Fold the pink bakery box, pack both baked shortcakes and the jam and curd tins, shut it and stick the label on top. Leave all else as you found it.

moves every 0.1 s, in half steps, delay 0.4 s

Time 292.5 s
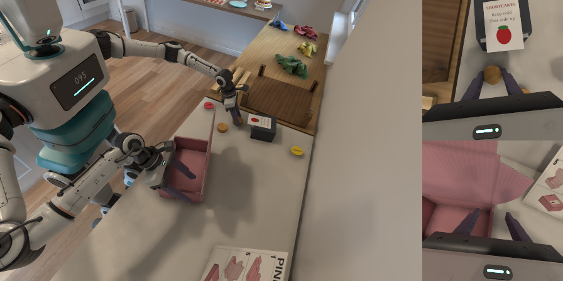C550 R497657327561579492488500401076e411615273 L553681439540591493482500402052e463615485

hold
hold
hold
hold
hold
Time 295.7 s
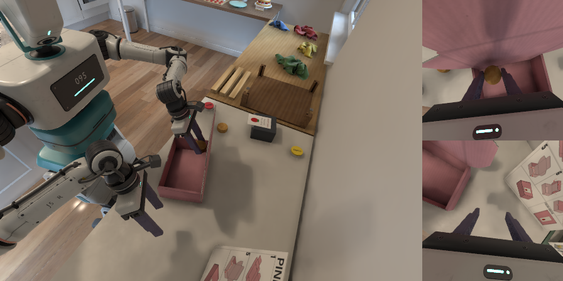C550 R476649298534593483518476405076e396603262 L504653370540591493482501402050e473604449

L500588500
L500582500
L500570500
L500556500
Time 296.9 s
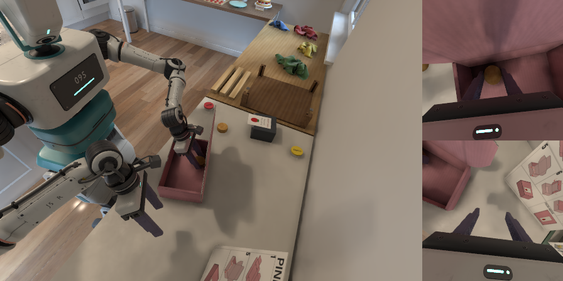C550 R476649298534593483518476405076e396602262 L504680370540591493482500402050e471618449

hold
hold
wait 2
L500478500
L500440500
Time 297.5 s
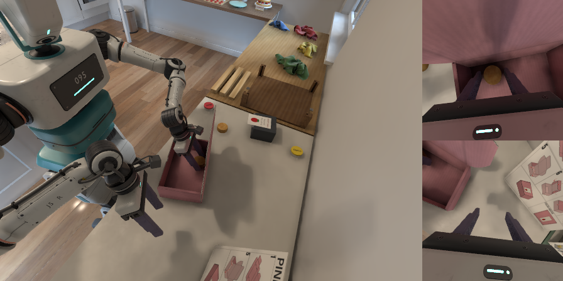C550 R476649298534593483518476405076e396602262 L504680370540591493482500402066e470618449

L500408502
L498390504
L495404529501500506500
L485440574503500512500e504468562
L484470608503500516500e496480593
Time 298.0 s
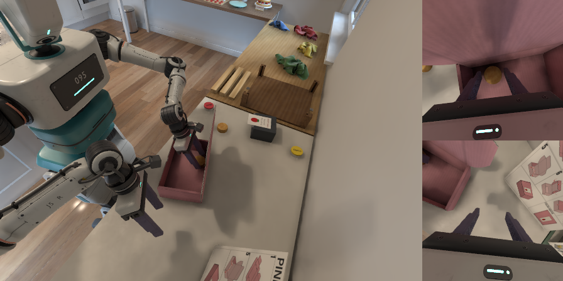C550 R476649298534593483518476405076e396602262 L504671370540591493482500402066e472613450

L491480621504500518500
L505486622504500520500
L521492621504500520500
L539498615504500520500
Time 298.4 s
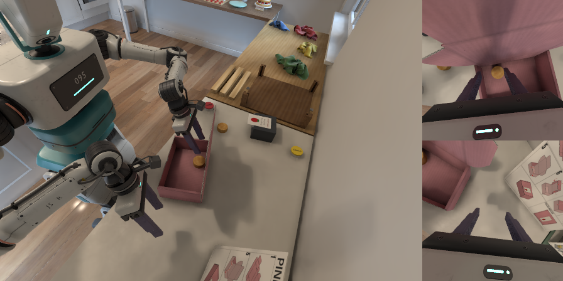C550 R476649297534593483518476405076e396602262 L502654381535593494482500402066e472605461

L554504610506498520500
L567514596506498518500
L579528579506500518500
L583542547504500518500
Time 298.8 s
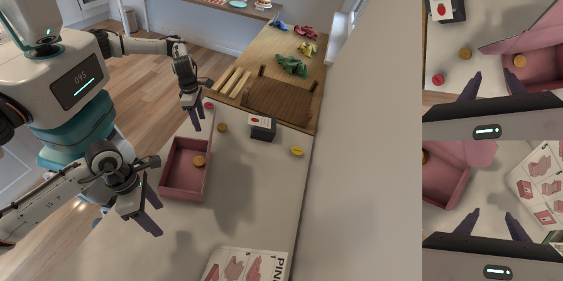C550 R476649297534593483518476405076e396602262 L503651404524597495481499402066e469605477

L579554505503500516500e528498429
L566554480505500512500
R500500500 L539532482
hold
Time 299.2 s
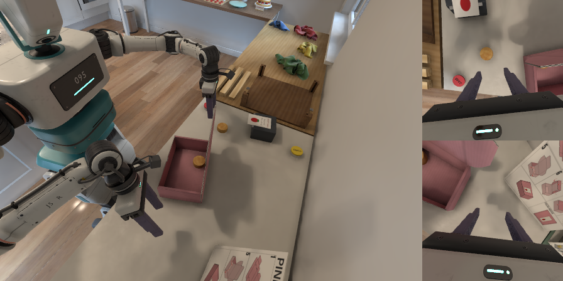C550 R476649298534593483518476405076e396602262 L519655426507600498482499402066e467605481

L502502498
L502502498
hold
L500506498500500500503
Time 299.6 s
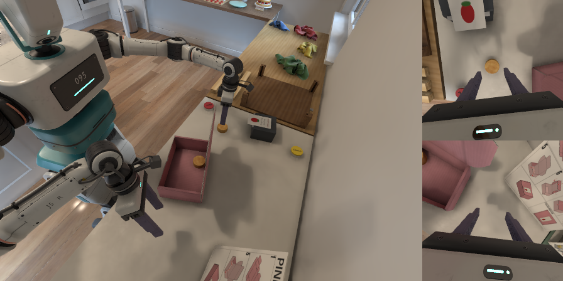C550 R476649297534593483518476405076e396602262 L530664424499600500482500402066e471604469

L500530500
L500556502
L500562502
L500554502
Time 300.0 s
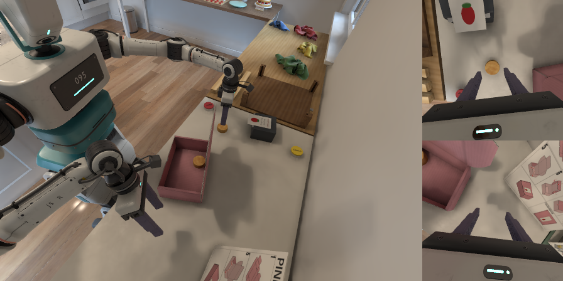C550 R476649298534593483518476405076e396602262 L531664424500600500482500402066e471605469

L500540500
L500528500
L500520500
L500518500
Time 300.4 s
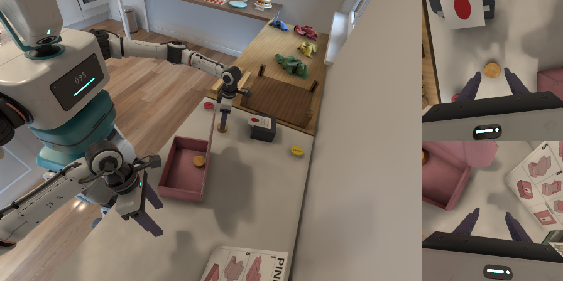C550 R476649298534593483518476405076e396602262 L531674425500600500482500402069e470609469

L500510500
hold
hold
L500500500500500500497
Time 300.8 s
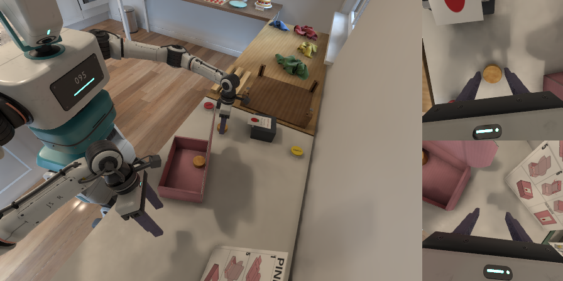C550 R476649298534593483518476405076e396602262 L530681425500600500482500402069e470613469

L500500500500500500496
hold
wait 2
L500500500500500500497
hold
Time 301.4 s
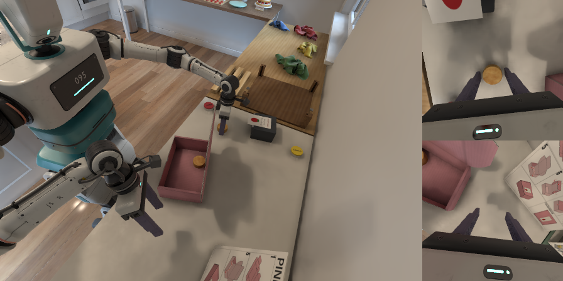C550 R476649298534593483518476405076e396602262 L531682425500600500482500402069e470613469

L500500500500500500497
hold
L500500500500500500497
hold
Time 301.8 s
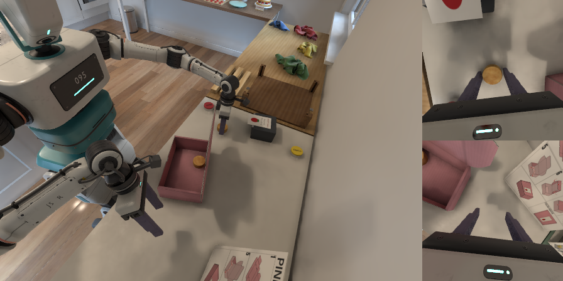C550 R476649298534593483518476405076e396602262 L531682425500600500482500402062e470613469

L500500500500500500497
hold
hold
hold
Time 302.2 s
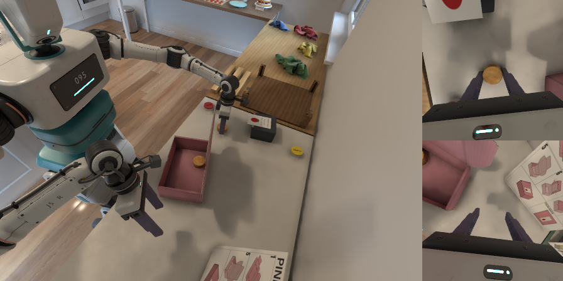C550 R476649298534593483518476405076e396602262 L530682425500600500482500402055e470613469

L500500500500500500497
L500500500500500500496
L500500500500500500509
L500500500500500500497
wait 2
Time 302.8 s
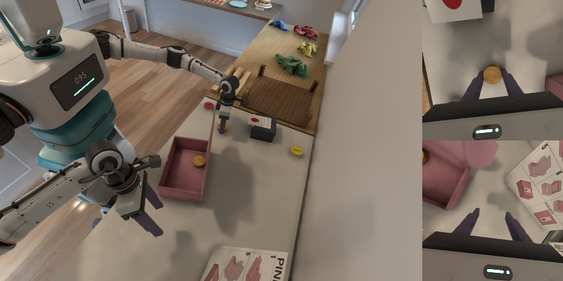C550 R476649298534593483518476405076e396602262 L530682425500600500482500402052e470613469

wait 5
L500470500
L500436502
L498434502
L498468500
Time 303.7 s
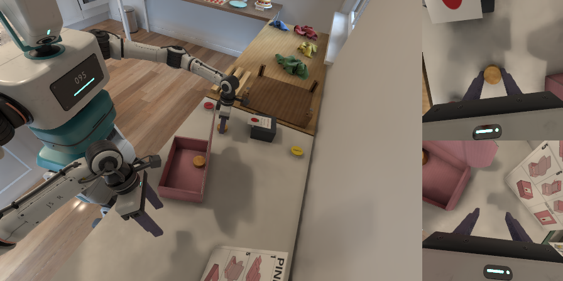C550 R476649298534593483518476405076e396602262 L530682425500600500482500402049e470613469

hold
hold
L500500500
L498486502
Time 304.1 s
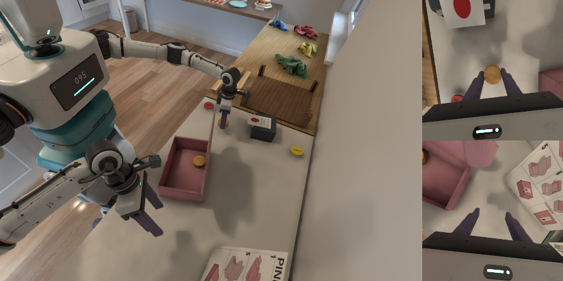C550 R476649298534593483518476405076e396602262 L530671425501600500482500402049e470609470

L496454502
L480426502
L446416505
L419422497
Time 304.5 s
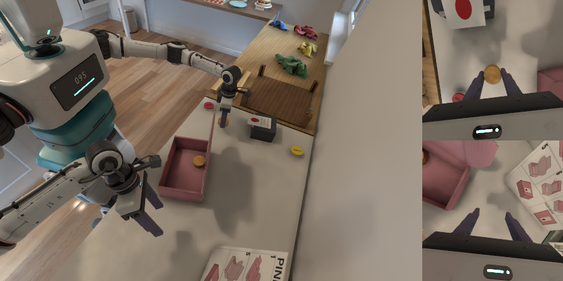C550 R476649298534593483518476405076e396602262 L530671425500600500482500402049e470608470

L409436472e493470531
L409452444e499450512
L415470421e507462485
L421486407e516484456
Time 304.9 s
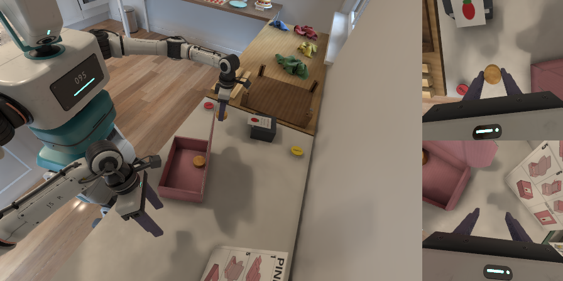C550 R476649298534593483518476405076e396602262 L525658425501600500482500402049e470604475

L432500396e520496434
L442512391e519502422
L450520388e516504412
L458528387
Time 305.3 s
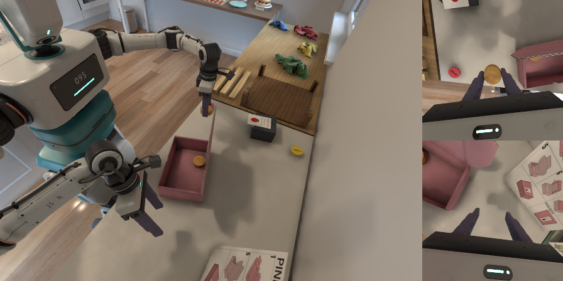C550 R476649298534593483518476405076e396602262 L504646412501600500482500402049e470596475

L464534387
L469530406
L483516449
L497504486
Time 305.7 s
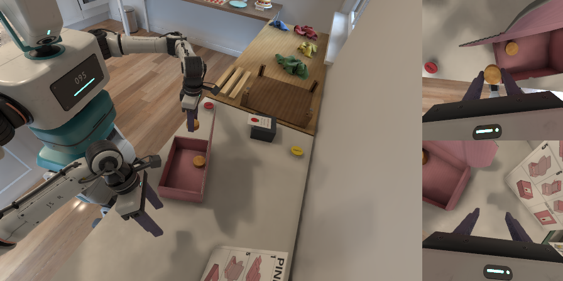C550 R476649298534593483518476405076e396602262 L492649388500600501482501402049e473597456

hold
hold
hold
L500536500
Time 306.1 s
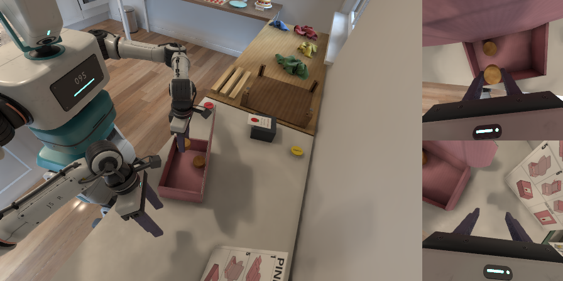C550 R476649298534593483518476405076e396602262 L487654372500600501482501402049e473599445

L500574500
L500588500
L500580500
L500568502e496528502
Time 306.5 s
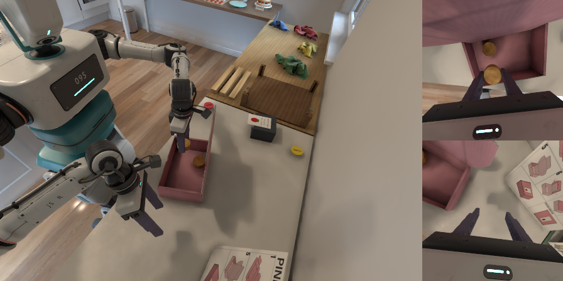C550 R476649298534593483518476405076e396602262 L487655372500600500482500402049e473601445

L500556500e496520502
L500540500
L500528500
L500512500
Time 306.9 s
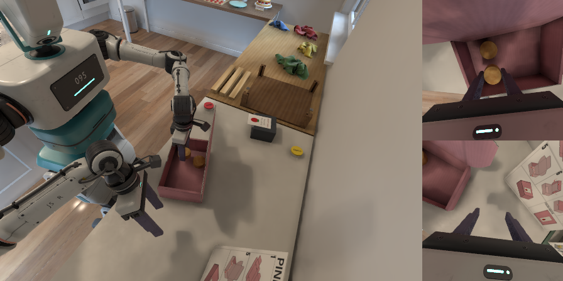C550 R476649298534593483518476405076e396602262 L487673372500600500482500402049e472610446

hold
hold
hold
L500500500500500500517
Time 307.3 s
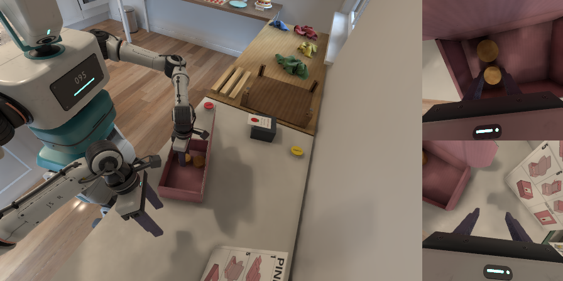C550 R476649298534593483518476405076e396602262 L487681372500600500482500402049e472612446

hold
hold
hold
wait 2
L500478500
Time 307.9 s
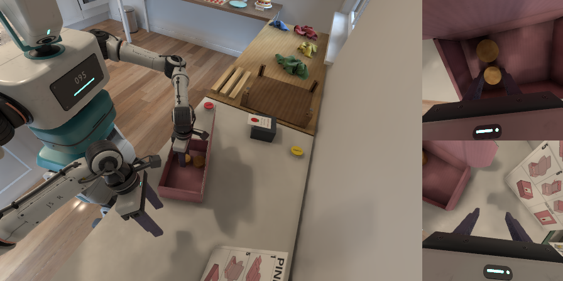C550 R476649298534593483518476405076e396602262 L487681372500600500482500402057e472612446

L500440500
L502406502
L500388504
L503402530e506448526
L509438576
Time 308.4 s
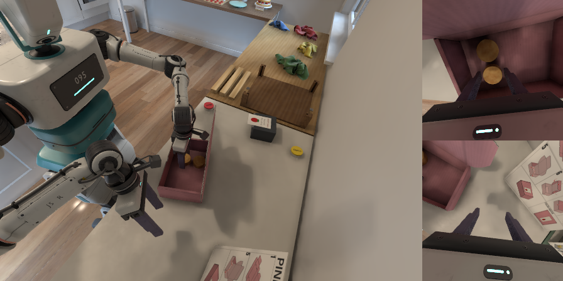C550 R476649298534593483518476405076e396602262 L487678372500600500482500402066e472610446

L512474611
L513498623
L515510623
L521518623
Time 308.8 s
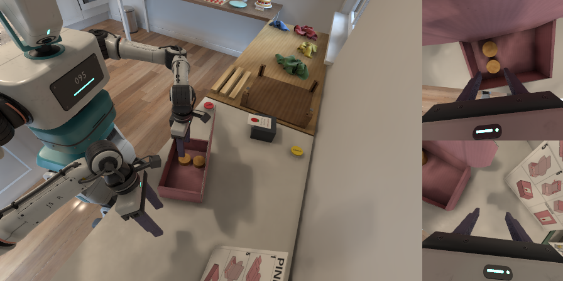C550 R476649297534593483518476405076e396602262 L487656377501600500482500402066e473600453

L529520620e465502598
L535518619
L541514617
L547514616
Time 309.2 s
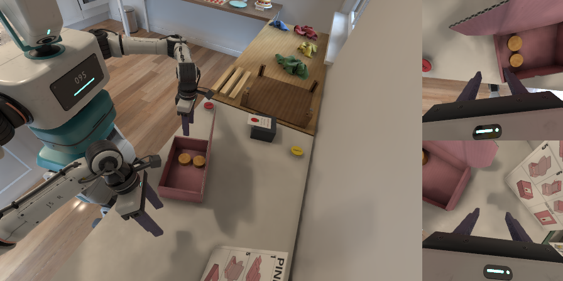C550 R476649298534593483518476405076e396602262 L490656403501600499482499402066e469603478

L550510614
L552508614
L552510614
L547514616e473492533
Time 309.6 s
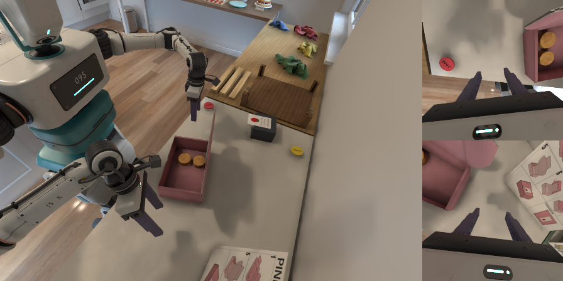C550 R476649298534593483518476405076e396602262 L497659426500600499482499402066e462603492

L532512589
L514506543
hold
hold
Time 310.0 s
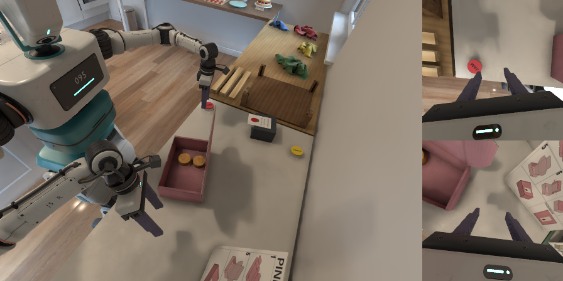C550 R476649298534593483518476405076e396602262 L509662455500600499482499402066e452602505

hold
hold
hold
hold
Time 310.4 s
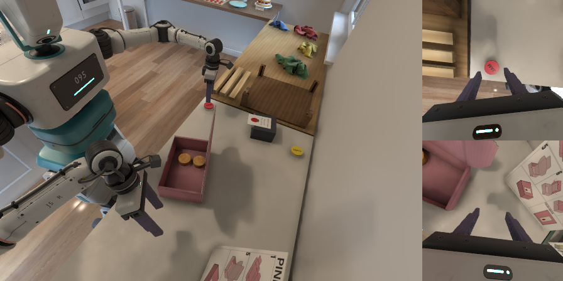C550 R476649298534593483518476405076e396602262 L512663464500600500482500402066e451602506

L502500498
hold
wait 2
L500528504500500500510
L501556506
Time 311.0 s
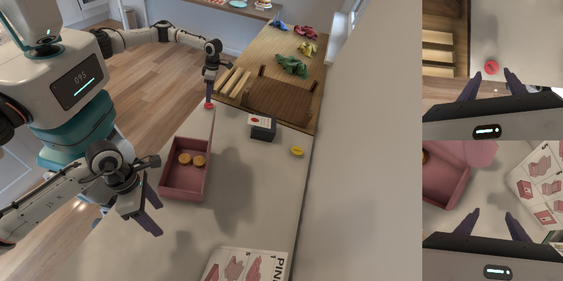C550 R476649298534593483518476405076e396602262 L512663463500600500482500402066e451602506

L501564506
L500554502
L500540500
L500530500
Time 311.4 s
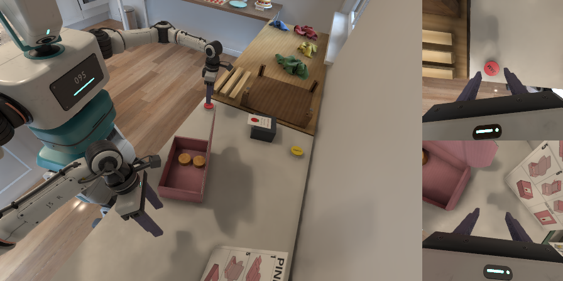C550 R476649298534593483518476405076e396602262 L512669464500600500482500402066e450604506

L500522500
L500518500
L500510500
hold
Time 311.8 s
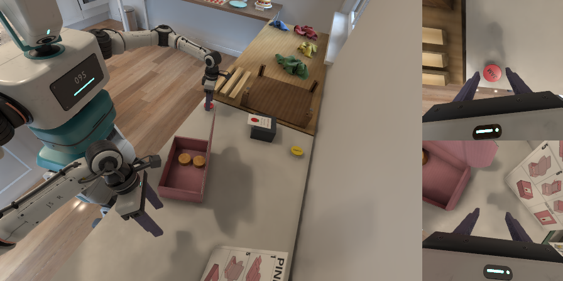C550 R476649298534593483518476405076e396602262 L513679464500600500482500402076e450607506

L500500500
hold
L500500500500500500475
hold
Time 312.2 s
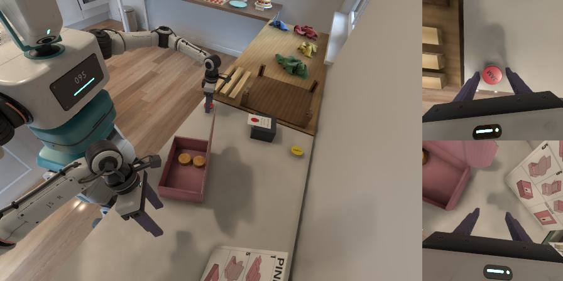C550 R476649298534593483518476405076e396602262 L513681464500600500482500402076e450608506

hold
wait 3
L500494500
L500470500
L502440498
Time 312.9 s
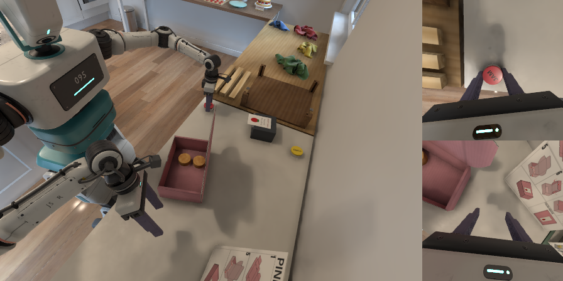C550 R476649298534593483518476405076e396602262 L512681464500600500482500402055e450608506

L499416490
L494408474e511468493
L484432435e524476478
L475462400e535490463
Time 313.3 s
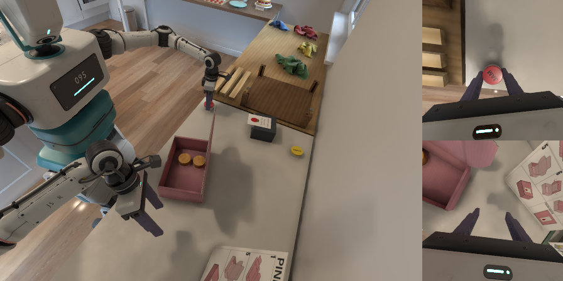C550 R476649298534593483518476405076e396602262 L513675464500600500482500402055e450606506

L468478386e538498454
L464476387e539496448
L460474387e537494446
L458474387
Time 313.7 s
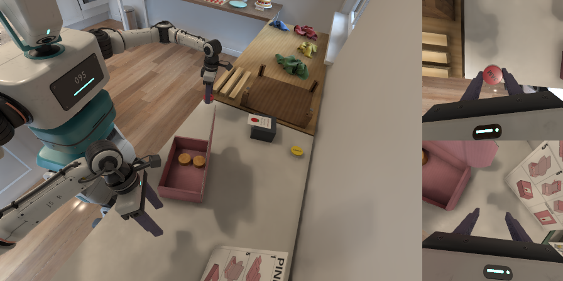C550 R476649298534593483518476405076e396602262 L509660451500600500482500402055e455601502

L459476385
L462478387
L465480385
L469482384e530486407
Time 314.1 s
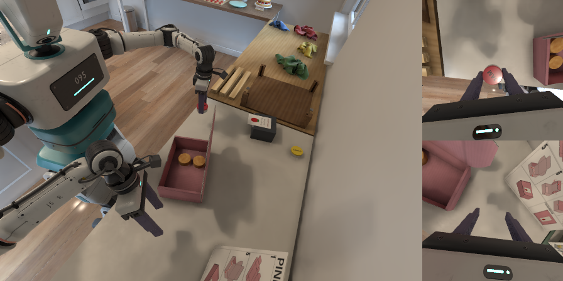C550 R476649298534593483518476405076e396602262 L502655429500600501482501402055e461601493

L471486382e523484403
L475492382
L479498379
L481502379
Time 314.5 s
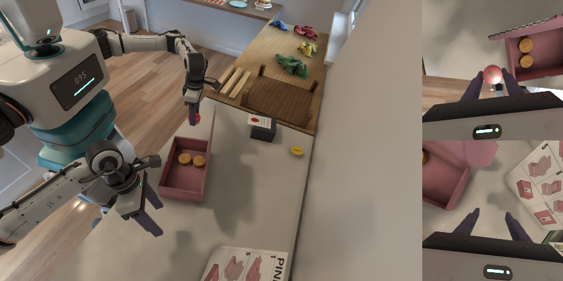C550 R476649298534593483518476405076e396602262 L494650401500600501482501402055e471598470

L481506379
L481510381
L479516381e472494390
L478520390e465496397
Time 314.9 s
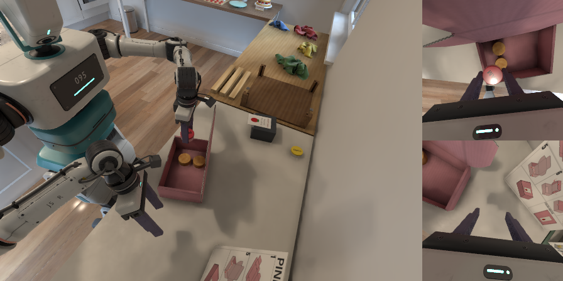C550 R476649298534593483518476405076e396602262 L489650374499600501482501402055e473597446

L486512433e474500436
L498504478e492502481
Le502500504
hold
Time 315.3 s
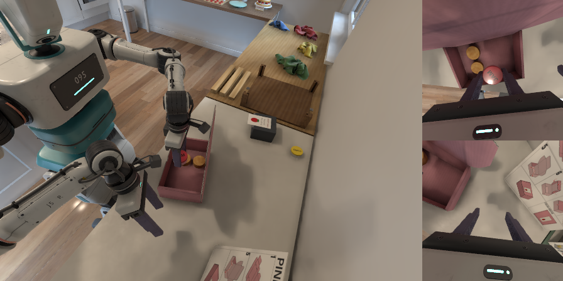C550 R476649298534593483518476405076e396602262 L484653349500600501482501402055e467596421

hold
hold
L500538500
L500574500
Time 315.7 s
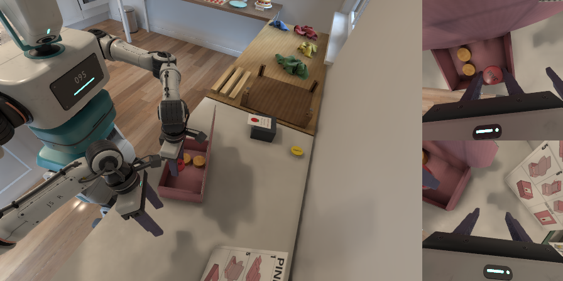C550 R476649298534593483518476405076e396602262 L484653346500600500482500402055e466596418

L500588500
L500582500
L500568500e498528500
L500554500
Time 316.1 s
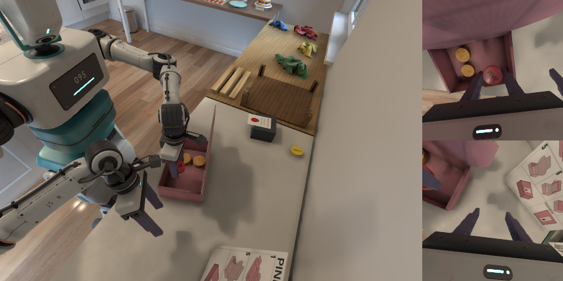C550 R476649298534593483518476405076e396602262 L483661346500600500482500402055e466601419

L500538500
L500526500
L500514500
L500504500
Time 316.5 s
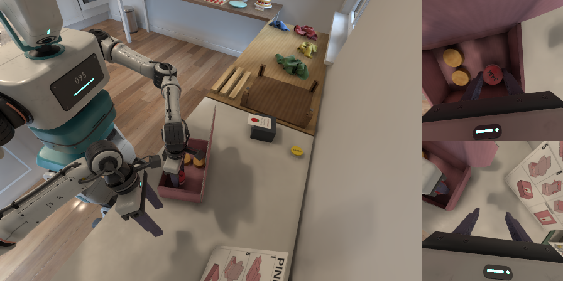C550 R476649298534593483518476405076e396602262 L484675346500600500482500402055e466607419

hold
hold
L500500500500500500511
hold
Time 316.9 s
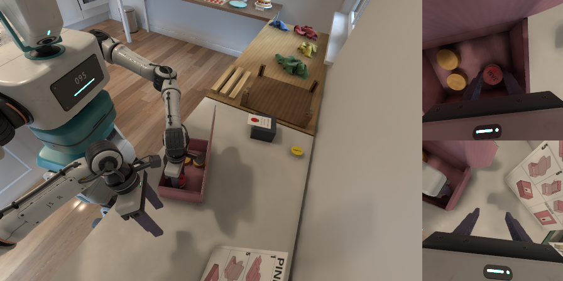C550 R476649298534593483518476405076e396602262 L484680346500600500482500402055e465610419

hold
hold
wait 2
L500476500
L500436500
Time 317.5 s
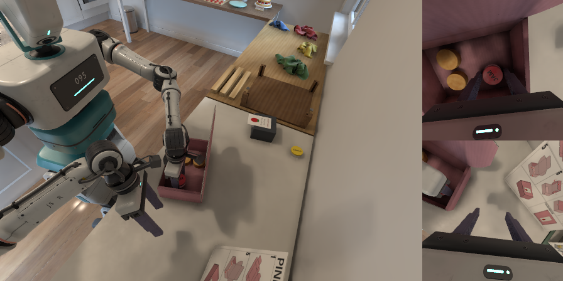C550 R476649298534593483518476405076e396602262 L484680346500600500482500402066e465610419

L500400502
L500382500
Re500498500 L488388521500496500500e512440521
L465410561502492498500
L457434598502488496500e533470593
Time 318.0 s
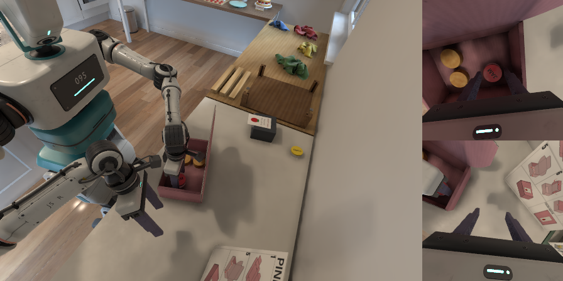C550 R476649298534593483518476405076e396602262 L484671346500600500482500402066e466604419

L458452614502486496500e526462610
L465472624504486498500e517454619
L474488629504484498500e507466622
L482498632504484498500e499486623
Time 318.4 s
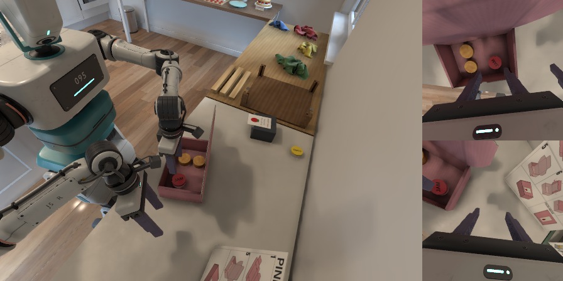C550 R476649298534593483518476405076e396602262 L479649355502600500486500401066e471594431

L486512634504486498500e489504623
L490518633504486498500e478508629
L494522633502484496500e465518626
L496522633502484496500e451516627
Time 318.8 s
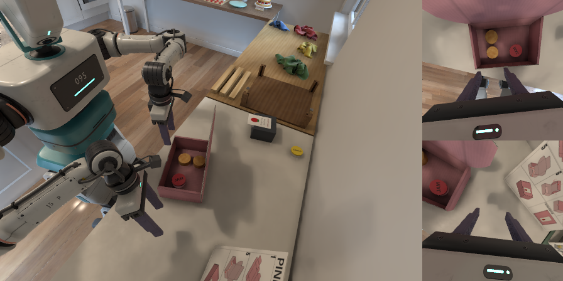C550 R476649298534593483518476405076e396602262 L472643381506600501497501400066e473587458

L498522633504486496500
L498518633504486496500
L498512635502484496500
L500502635502484496500
